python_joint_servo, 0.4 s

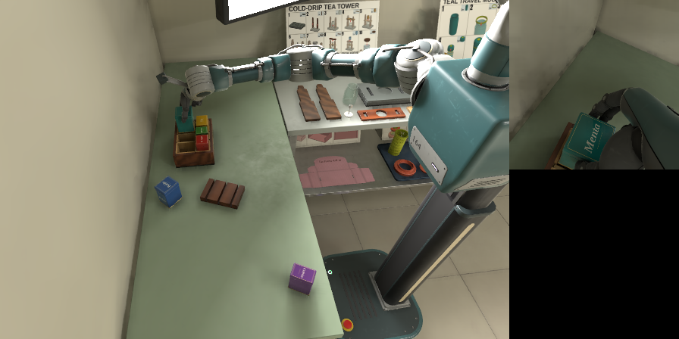R joints 59 50 -55 72 27 -88 112, 655 -461 125, 32 -1 -95, -3 -100 0, 51, tips 14 14 124, 24 80 125, 6 80 125, -10 43 56, -22 42 51. Torso joints 706. Base. Camera 544 430 787, -10 -66 -74, -99 15 0
arm.servo_j([1.027, 0.873, -0.955, 1.254, 0.477, -1.539, 1.961])
arm.gripper.move(0.051)
arm.move_thumb(0.014, 0.014, 0.124)
arm.move_index(0.024, 0.080, 0.125)
arm.move_middle(0.006, 0.080, 0.125)
arm.move_ring(-0.010, 0.043, 0.056)
arm.move_little(-0.022, 0.042, 0.051)
torso.move(0.706)
base.move(0.000, 0.000, 0.000)

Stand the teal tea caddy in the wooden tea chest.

arm.servo_j([1.011, 0.867, -0.956, 1.245, 0.470, -1.523, 1.972])
arm.gripper.move(0.036)
arm.move_thumb(0.015, 0.029, 0.122)
arm.move_index(0.023, 0.074, 0.125)
arm.move_middle(0.006, 0.073, 0.124)
arm.move_ring(-0.010, 0.042, 0.056)
arm.move_little(-0.021, 0.041, 0.051)
